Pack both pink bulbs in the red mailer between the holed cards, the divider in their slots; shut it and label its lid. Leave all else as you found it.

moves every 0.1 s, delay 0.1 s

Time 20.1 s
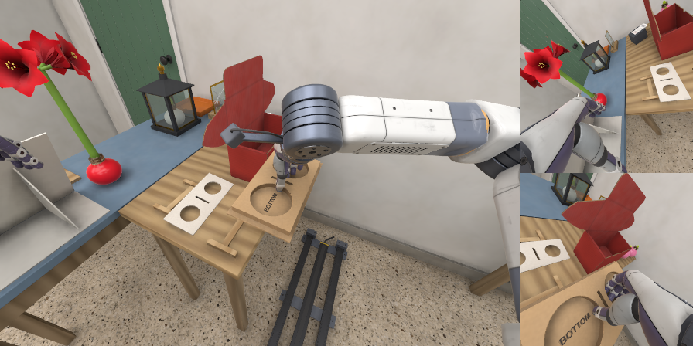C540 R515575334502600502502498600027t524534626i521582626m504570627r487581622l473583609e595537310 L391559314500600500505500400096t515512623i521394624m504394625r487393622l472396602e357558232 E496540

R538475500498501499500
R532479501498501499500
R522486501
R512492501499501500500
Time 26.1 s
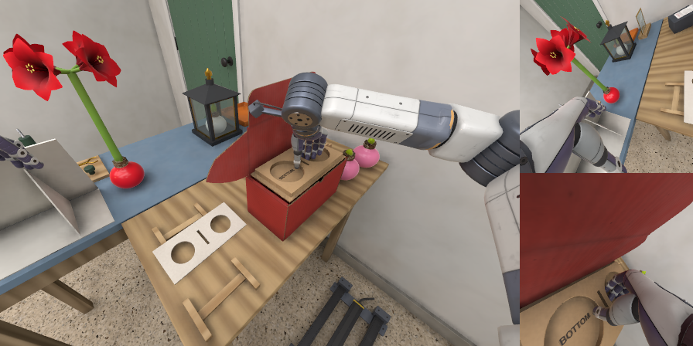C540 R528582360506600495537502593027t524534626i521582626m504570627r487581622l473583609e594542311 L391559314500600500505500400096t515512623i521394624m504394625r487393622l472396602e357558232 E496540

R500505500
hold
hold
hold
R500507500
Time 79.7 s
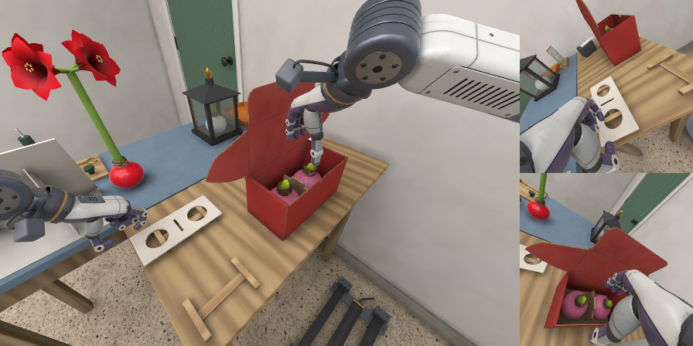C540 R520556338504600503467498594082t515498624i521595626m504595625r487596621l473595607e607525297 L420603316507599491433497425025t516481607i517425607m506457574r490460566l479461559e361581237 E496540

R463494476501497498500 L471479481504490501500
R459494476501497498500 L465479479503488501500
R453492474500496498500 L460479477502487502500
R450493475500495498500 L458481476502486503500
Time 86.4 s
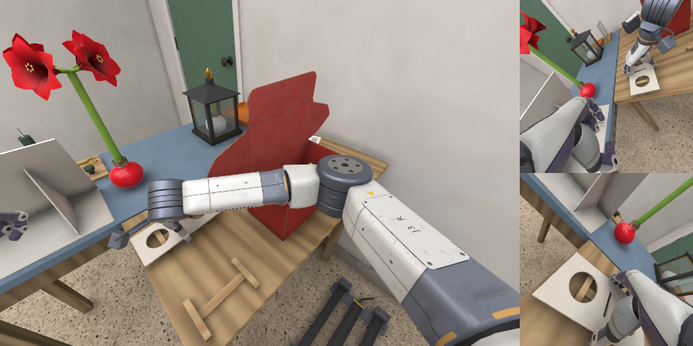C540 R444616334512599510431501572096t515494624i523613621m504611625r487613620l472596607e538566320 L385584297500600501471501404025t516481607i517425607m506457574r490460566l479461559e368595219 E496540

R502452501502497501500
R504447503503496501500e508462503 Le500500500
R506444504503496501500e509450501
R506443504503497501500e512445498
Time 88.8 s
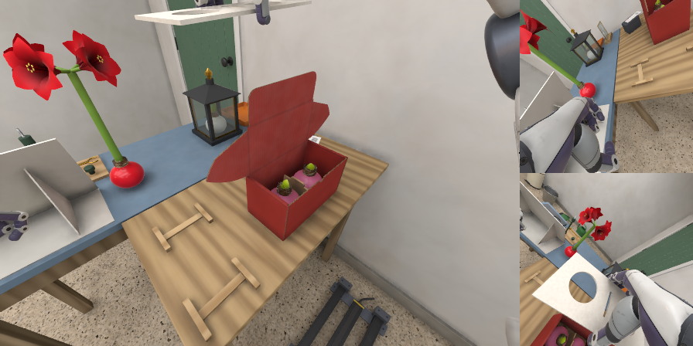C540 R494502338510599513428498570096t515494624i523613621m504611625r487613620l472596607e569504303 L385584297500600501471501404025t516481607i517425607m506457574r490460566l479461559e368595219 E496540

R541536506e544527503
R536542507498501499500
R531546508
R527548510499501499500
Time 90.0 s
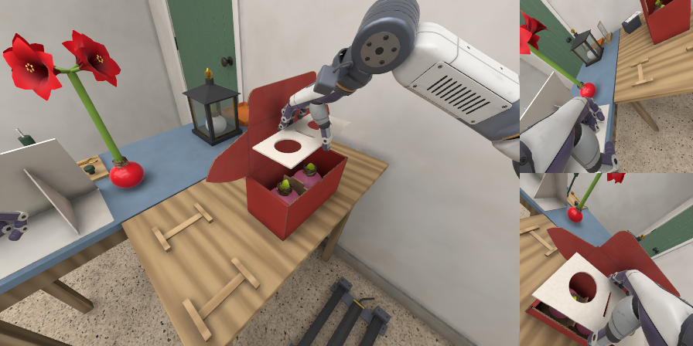C540 R526559351512599509431502573096t515494624i523613621m504611625r487613620l472596607e608541302 L385584297500600501471501404025t516481607i517425607m506457574r490460566l479461559e368595219 E496540

R507549518
R506545517
R504534513500501500500e503513498
R503523509
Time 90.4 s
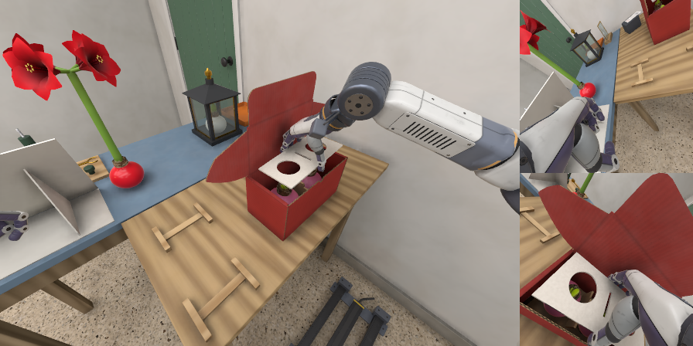C540 R529579358512599509431502573096t515494624i523613621m504611625r487613620l472596607e611552300 L385584297500600501471501404025t516481607i517425607m506457574r490460566l479461559e368595219 E496540

R502510504500500500500
hold
R500500500
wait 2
R498500500499501502500
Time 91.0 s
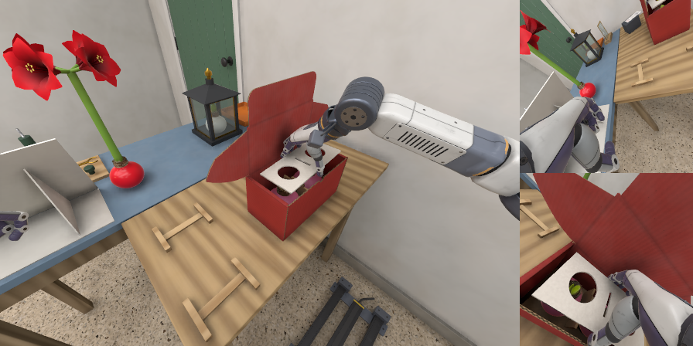C540 R530583360512599509432502573096t515494624i523613621m504611625r487613620l472596607e612554300 L385584297500600501471501404025t516481607i517425607m506457574r490460566l479461559e368595219 E496540

R496503501498502504500
R496512501498502504500
R498521501498501503500
R500527500
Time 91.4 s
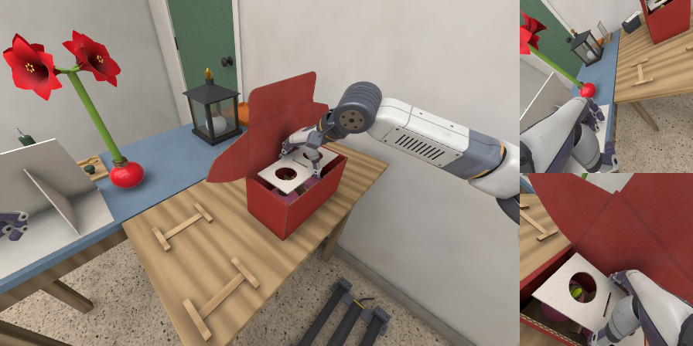C540 R528587360508600506433501574096t515494624i523613621m504611625r487613620l472596607e612556300 L385584297500600501471501404025t516481607i517425607m506457574r490460566l479461559e368595219 E496540

R500527501500500501500
R499523500
R500517500
R500509500i499502499m500499500r500498500
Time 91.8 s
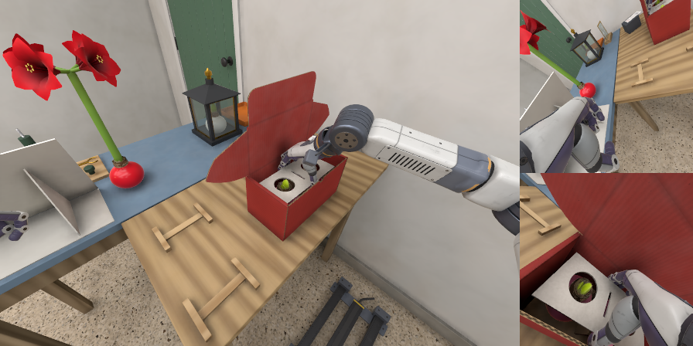C540 R528597360506600506433500574096t515494624i523613621m504610625r487613620l472596607e612561299 L385584297500600501471501404025t516481607i517425607m506457574r490460566l479461559e368595219 E496540

R500504500i498503498m499499499
Ri497503498
R500500500i497503498
Ri499503498m500499500
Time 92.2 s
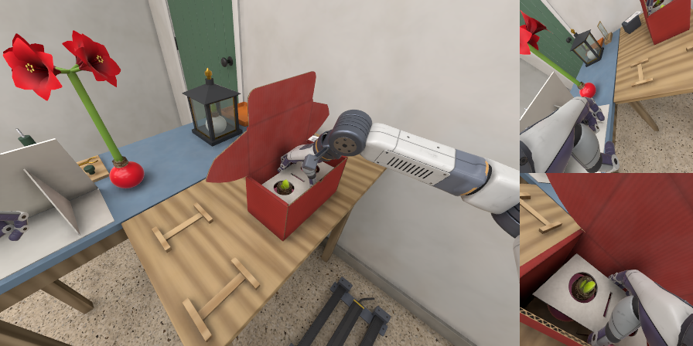C540 R528598360506600506433500574096t515495624i521614620m503610624r487611620l472596607e613562299 L385584297500600501471501404025t516481607i517425607m506457574r490460566l479461559e368595219 E496540

Ri501503499m501499501
hold
R500499501
Ri502498501r501499501
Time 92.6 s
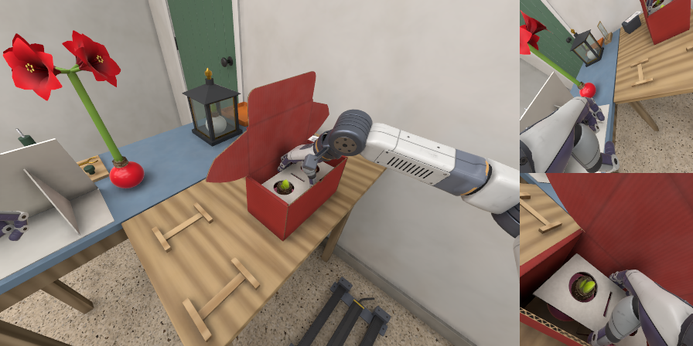C540 R528598360506600506433500574096t515495624i521616620m504611625r487612620l472596607e613562299 L385584297500600501471501404025t516481607i517425607m506457574r490460566l479461559e368595219 E496540

R500500501i503497502
Rm500498501r501498501
Ri500499500m500497500
Ri498501499
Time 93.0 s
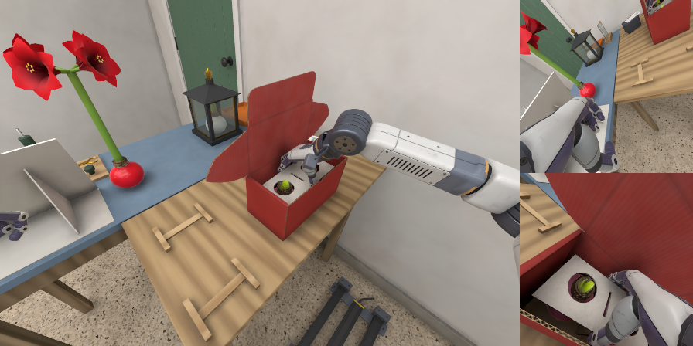C540 R528598360506600506433500574096t515495624i524613621m504610625r488611621l472596607e613562299 L385584297500600501471501404025t516481607i517425607m506457574r490460566l479461559e368595219 E496540

R500501500i497503499r499498500
R500504500
R500506500
R500506500i501500500m500501500r500502500
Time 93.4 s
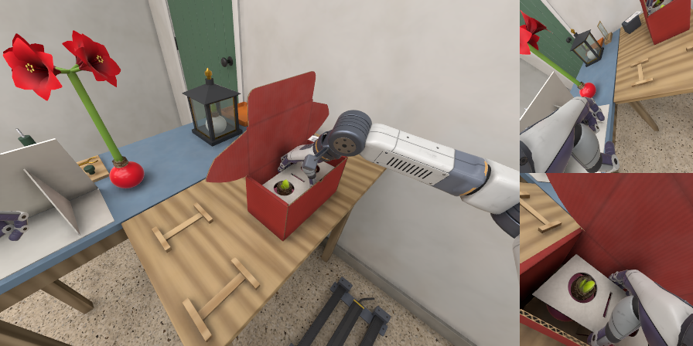C540 R528599360507600506433500574096t515494624i521615620m504609625r487610620l472596607e613562299 L385584297500600501471501404025t516481607i517425607m506457574r490460566l479461559e368595219 E496540

R500506500
R500506500i501499501m500501501
R500506500m501500501
R499506500m501498501r500499500
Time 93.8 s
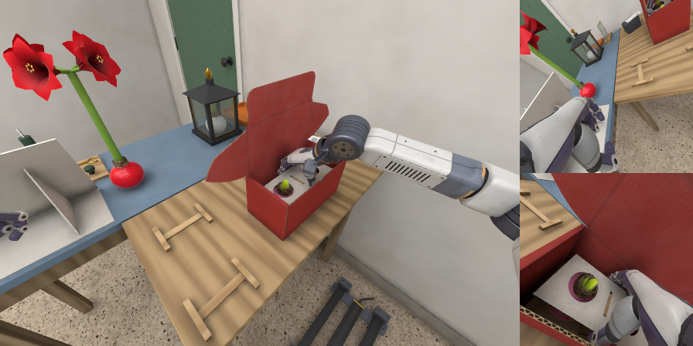C540 R528601360506600506433500574096t515495624i522615620m504611625r487612620l472596607e613563299 L385584297500600501471501404025t516481607i517425607m506457574r490460566l479461559e368595219 E496540

R500499500m501496501
Ri500502499
Ri501503499m500497500
Rm499499499
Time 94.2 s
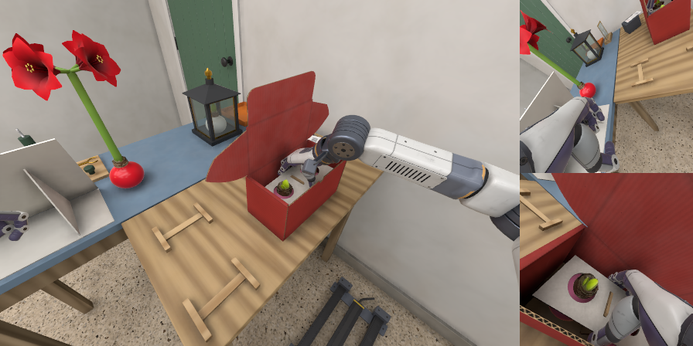C540 R528601360507600506433500574096t515495624i522615620m504610626r487612620l472596607e613563298 L385584297500600501471501404025t516481607i517425607m506457574r490460566l479461559e368595219 E496540

Ri501500500r500499500
R500500501i500499501
Rt499496500m500505499r500504498
R499500500t499497500r499506498
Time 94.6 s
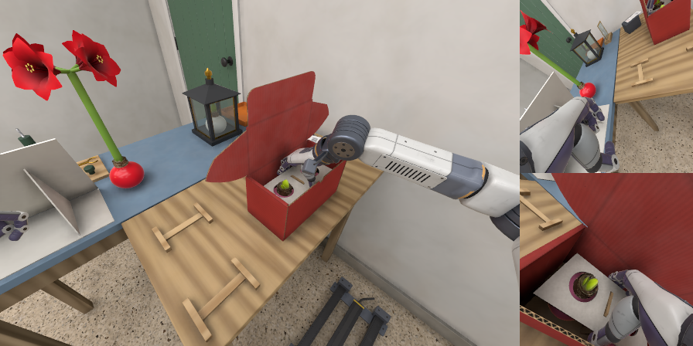C540 R528601360507600506433500574096t515495624i523615620m504611624r487612620l472596607e613564298 L385584297500600501471501404025t516481607i517425607m506457574r490460566l479461559e368595219 E496540

Rt499497500i499501500m501506499r500505498
Rm501507498r500501500
Rt500501500i500501500r500498501
Rt500500499m502506498
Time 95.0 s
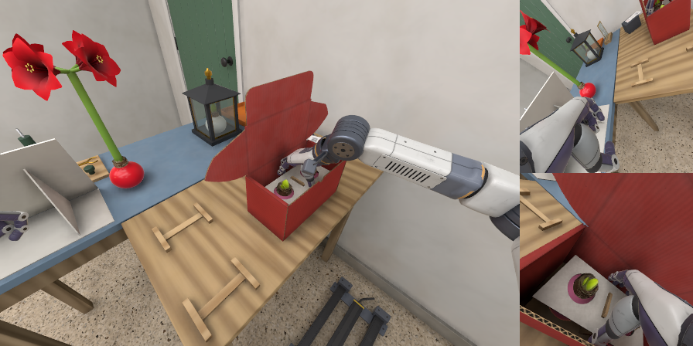C540 R528601360507600506433500574096t514491624i522615620m504615624r487617618l472596607e613564299 L385584297500600501471501404025t516481607i517425607m506457574r490460566l479461559e368595219 E496540

Rt500500499m501504499
Rt500500499m501502499
Rt500501500m501499499
Rm500497500
Ri500502499m500496500
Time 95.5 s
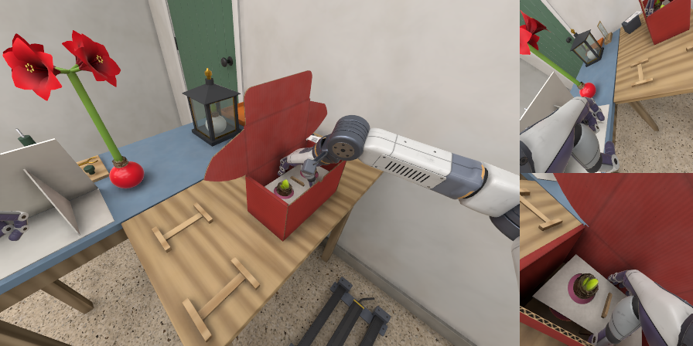C540 R528601360506600506433500574096t514492623i522613621m505615624r487615619l472596607e613564299 L385584297500600501471501404025t516481607i517425607m506457574r490460566l479461559e368595219 E496540

Rm499497501
Rm499498501
Rm499501500
Rm500502500
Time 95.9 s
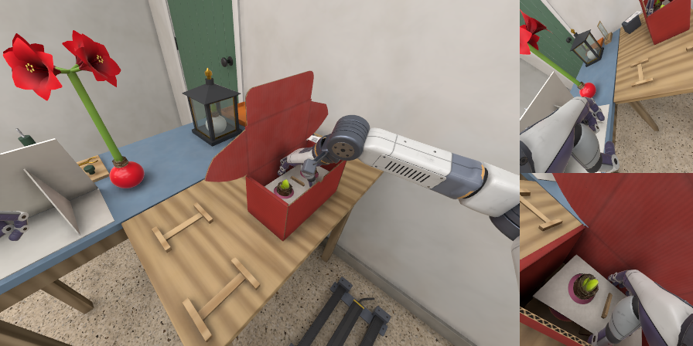C540 R528601360507600506433500574096t514493623i522613621m504613625r487615619l472596607e613564299 L385584297500600501471501404025t516481607i517425607m506457574r490460566l479461559e368595219 E496540

hold
Rm500503500
Rm501503499
Rm501504499
R500501500
Rm501504499
R500500500
R500496500m500502499
R500490501m500500499
R500480501m499499499
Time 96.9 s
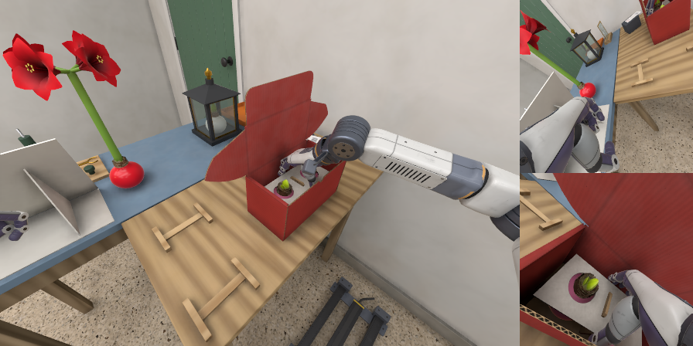C540 R528601360506600506433500574096t514493623i522613621m505615624r487615619l472596607e613563298 L385584297500600501471501404025t516481607i517425607m506457574r490460566l479461559e368595219 E496540

R500473501m499499499
R500467501m499499500
R500466500
R499472500m500500501
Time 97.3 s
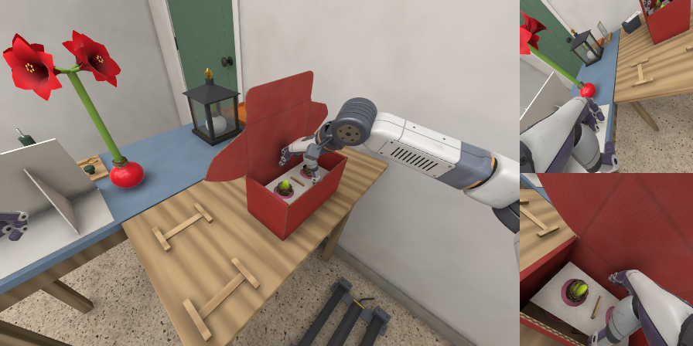C540 R529591360506600506433500574096t514493623i522613621m504613623r487615619l472596607e612560300 L385584297500600501471501404025t516481607i517425607m506457574r490460566l479461559e368595219 E496540

R499480500t501501501m500501501
R500490500
Rt501502501
hold
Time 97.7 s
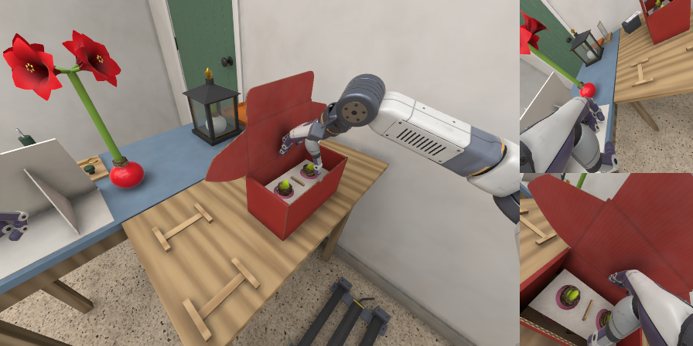C540 R528582360506600506433500574096t514493624i522613621m503614624r487615619l472596607e611556301 L385584297500600501471501404025t516481607i517425607m506457574r490460566l479461559e368595219 E496540

Rt501501500
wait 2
Rt500499500i498499500m500489502r500495501
Rt500496500i496496502m501458494r500471502l502486504
Rt500494499i494494502m502438471r502433480l506457496
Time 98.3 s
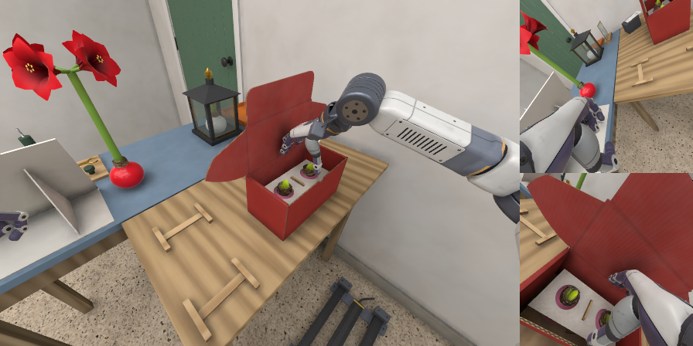C540 R528582360506600506433500574096t515494624i521611622m503608626r487611620l472596607e611556301 L385584297500600501471501404025t516481607i517425607m506457574r490460566l479461559e368595219 E496540

Rt500494499i495496502m502445455r503433453l507444472
Rm504472461r504460447l504461453
Rm502492478l502486461
Rm500498493l500501481
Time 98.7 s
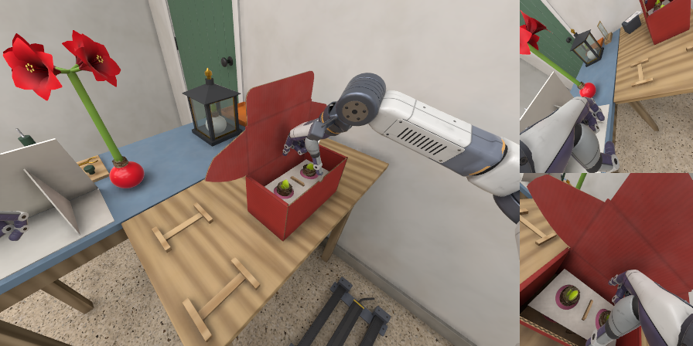C540 R528582360507600506433500574072t515488623i515605624m506544581r490540572l479537573e611556301 L385584297500600501471501404025t516481607i517425607m506457574r490460566l479461559e368595219 E496540

Rm500500495l501500495
Rm500500497r500500499l501500498
Rl500500498
Rl500500498
R500498499
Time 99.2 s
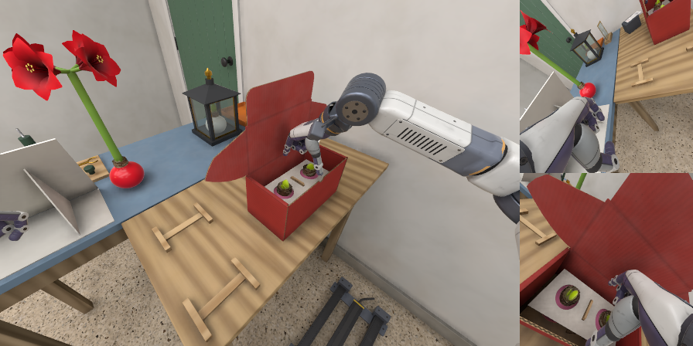C540 R528582360507600506433500574072t515488623i515605624m506544575r490540566l479539561e611556301 L385584297500600501471501404025t516481607i517425607m506457574r490460566l479461559e368595219 E496540

R499494494498501501500l500500499
R498487488495502503500
R495477479492504505500e502487498
R493469472490506506500
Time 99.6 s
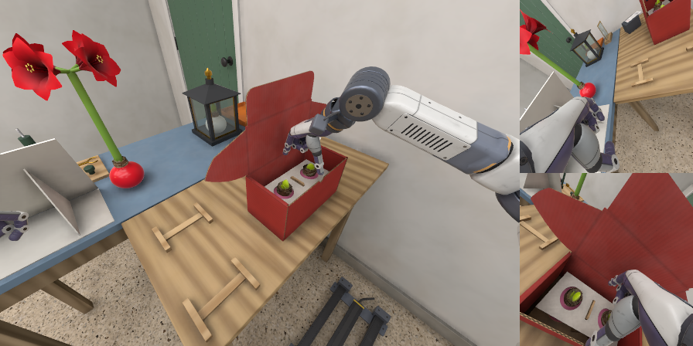C540 R528578357504600501435502576072t515488623i515605624m506544575r490540566l479539560e611555300 L385584297500600501471501404025t516481607i517425607m506457574r490460566l479461559e368595219 E496540

R489463467490507506500
R486462466491508506500
R482461466491509504500
R479463466492510503500
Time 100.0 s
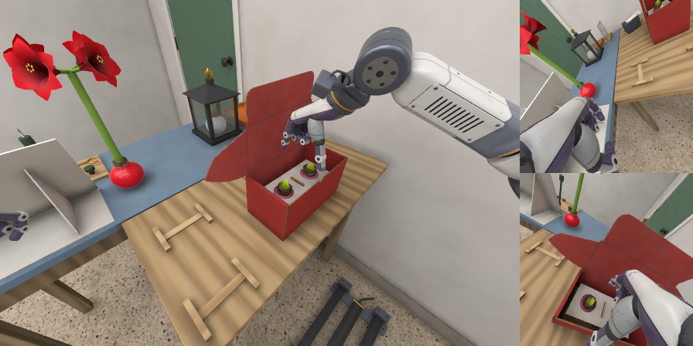C540 R522563343494599488443506582072t515488623i515605624m506544575r490540566l479539560e611548301 L385584297500600501471501404025t516481607i517425607m506457574r490460566l479461559e368595219 E496540

R474464467494511501500
R469467469496512500500
R462471472498513498500e464462513
R456477476499514497500e457459512
